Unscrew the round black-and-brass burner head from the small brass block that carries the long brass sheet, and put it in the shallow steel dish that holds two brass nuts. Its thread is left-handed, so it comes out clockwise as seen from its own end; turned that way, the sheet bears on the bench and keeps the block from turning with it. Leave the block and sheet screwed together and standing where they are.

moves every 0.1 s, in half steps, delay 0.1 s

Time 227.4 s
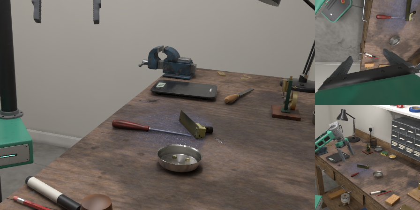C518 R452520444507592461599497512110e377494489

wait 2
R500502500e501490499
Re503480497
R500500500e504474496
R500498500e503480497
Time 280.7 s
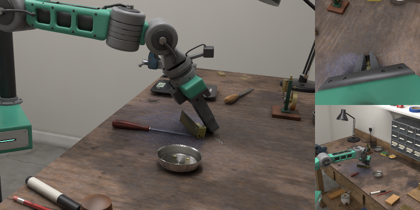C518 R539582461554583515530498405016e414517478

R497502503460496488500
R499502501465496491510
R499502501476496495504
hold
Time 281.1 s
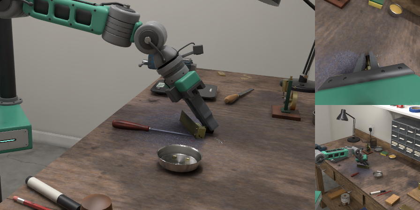C518 R538582462562578492532466411016e407511487

R499500499510502505500
R500502500526504508500
R502500496536506510500
R500498497539506513500
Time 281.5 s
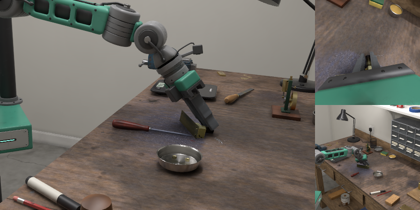C518 R538582462560580495532470410020e408511486

R500498497542506513500
R500500497542506513500
R500500497539504510500
R500498497533504510480
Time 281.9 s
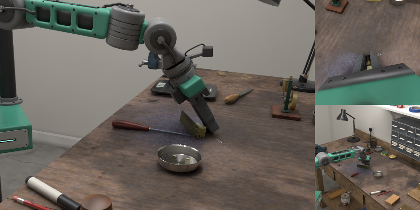C518 R538582461554583515528499404020e415518476

R497502497524502508500
R497502500511500503500
R500500503493498495500
R501498504475496490500e464436549
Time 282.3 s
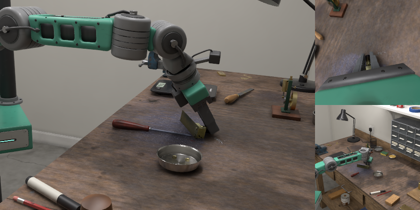C518 R538582461550582527526516405017e421527468

R500500506462494488500
R497500503460494488500
R497500500457494488500
R497500500457496488500
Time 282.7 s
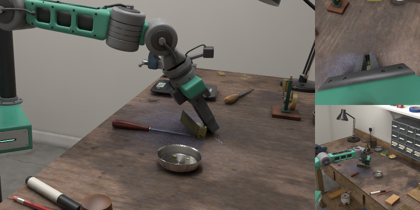C518 R539582462555583512530494405016e413516478

R499500501460496488500
R497500503465496488510
R497500500476496495504
hold
